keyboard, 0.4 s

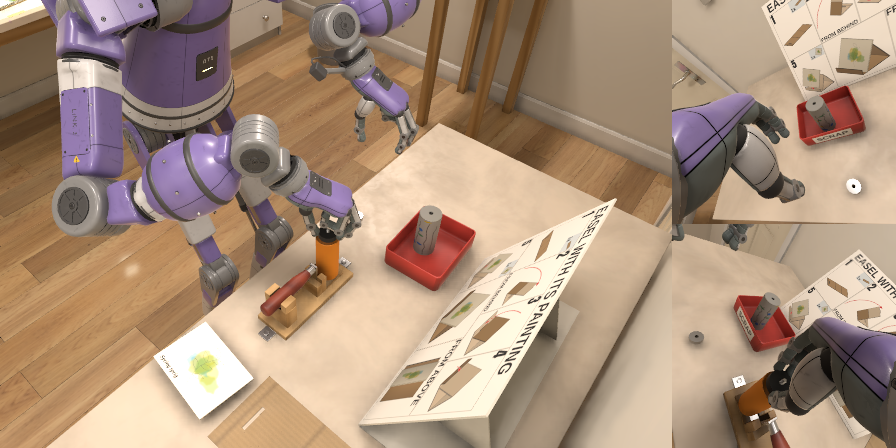R 1 666 600, 0 100 1, 100 0 1, 25, tips 15 25 124, 24 65 126, 6 66 125, -10 43 56. L 98 617 785, 0 100 0, -94 0 34, 60, tips 15 -9 124, 24 -84 125, 6 -84 125, -10 -40 66. Base. Camera 803, 1 74 68, 100 -2 0

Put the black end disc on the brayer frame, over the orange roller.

R> f2 x15 thumb 0 -2 1 index 1 1 0
